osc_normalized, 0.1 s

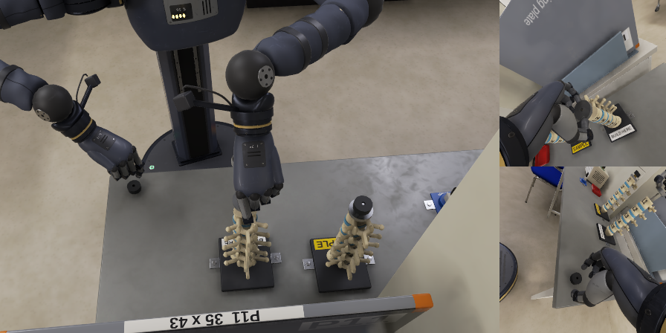R 373 -243 64, 0 0 -100, 65 76 0, 31, tips 15 15 124, 15 78 125, 6 43 74, -10 41 66, -22 39 60. L 646 -47 250, 0 0 -100, -97 24 0, 22, tips 16 -21 106, 17 -72 107, 6 -45 63, -10 -42 56, -22 -41 51. Base. Camera 1014 -174 926, -53 19 -82, 33 94 1

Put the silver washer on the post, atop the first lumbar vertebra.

[0.000, 0.000, 0.000, 0.000, 0.000, 0.000, 0.36, 0.000, 0.000, 0.000, 0.000, 0.000, 0.000, 0.000, 0.000, 0.000, 0.000, 0.000, 0.000, 0.000, 0.000, 0.000, 0.005, 0.002, -0.011, 0.000, 0.000, 0.000, 0.85, 0.000, 0.000, 0.000, 0.000, 0.000, 0.000, 0.000, 0.000, 0.000, 0.000, 0.000, 0.000, 0.000, 0.000, 0.000, 0.000, 0.000, 0.000]
